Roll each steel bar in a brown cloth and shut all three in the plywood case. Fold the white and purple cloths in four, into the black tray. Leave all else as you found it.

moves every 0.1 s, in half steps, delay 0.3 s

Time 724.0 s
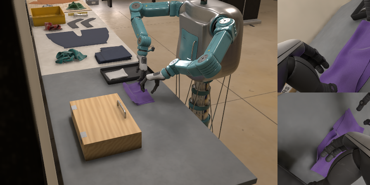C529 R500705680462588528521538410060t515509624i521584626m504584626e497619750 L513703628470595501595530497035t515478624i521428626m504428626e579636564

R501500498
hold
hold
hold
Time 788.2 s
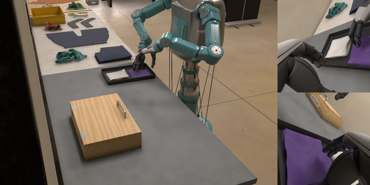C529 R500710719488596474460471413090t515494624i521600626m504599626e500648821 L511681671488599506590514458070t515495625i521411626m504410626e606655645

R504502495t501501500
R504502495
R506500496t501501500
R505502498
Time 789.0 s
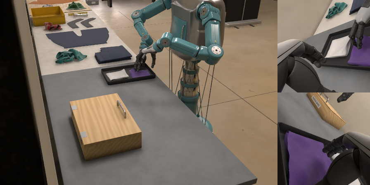C529 R502710718488596474460471413090t515494625i521600626m504599626e500649819 L511681671488599506590514458070t515495625i521411626m504410626e606655645

hold
R500492500t500501500
R500484500
R498476499
R497474501t500499500e489478500
R498470504503500499500
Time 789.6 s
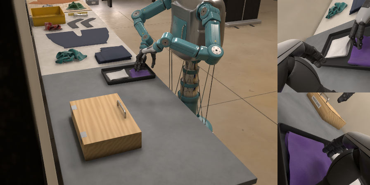C529 R503710718488596474460471413090t516495624i521600626m504599626e500648819 L511681671488599506590514458070t515495625i521411626m504410626e606655645

R500468506508500497500
R502466512509500495500
R500464520509500495500
R502460527509500495500
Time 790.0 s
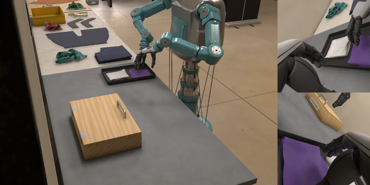C529 R502704718488596474460472413090t515494624i521600626m504599626e498644819 L511681671488599506590514458070t515495625i521411626m504410626e606655645

R501456533510500498500
R501454539510500498500e487448527
R498452545509500495500e489444532
R501448550509500495500e493446543
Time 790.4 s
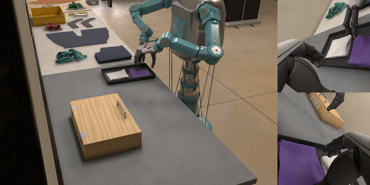C529 R503697722491598480459478411090t515494624i521600626m504599626e495636821 L511681671488599506590514458070t515495625i521411626m504410626e606655645

R500446556509500495500e498444547
R500442561510500496500
R501444559510500496500
R502464538
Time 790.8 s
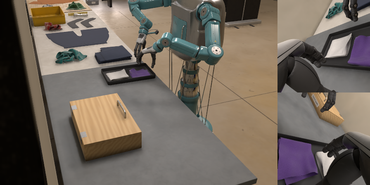C529 R503686732494599486459485410090t515494624i521600626m504599626e493625828 L511681671488599506590514458070t515495625i521411626m504410626e606656645

R501488513
hold
hold
hold
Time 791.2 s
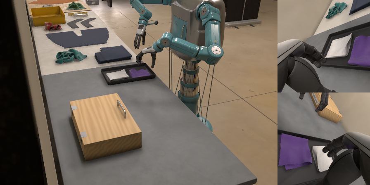C529 R503676743496600492458491410090t515494624i521600626m504599626e494615838 L511680671488599506590514458070t515495625i521411626m504410626e606656645

hold
hold
hold
hold
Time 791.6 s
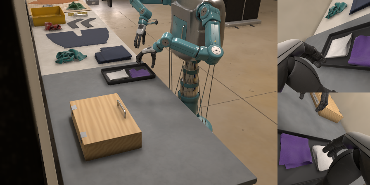C529 R503675743496600492458491410090t515494624i521600626m504599626e494615838 L511681671488599506590514458070t515495625i521411626m504410626e606656645

hold
hold
hold
hold
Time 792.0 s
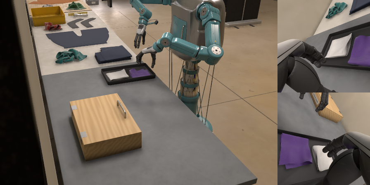C529 R503675743496600492458491410090t515494624i521600626m504599626e494615838 L511681671488599506590514458070t515495625i521411626m504410626e606656645

hold
hold
hold
hold
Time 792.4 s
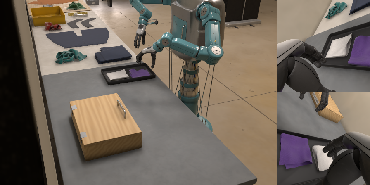C529 R503675743496600492458491410090t515494624i521600626m504599626e494615838 L511681671488599506590514458070t515495625i521411626m504410626e606656645

done
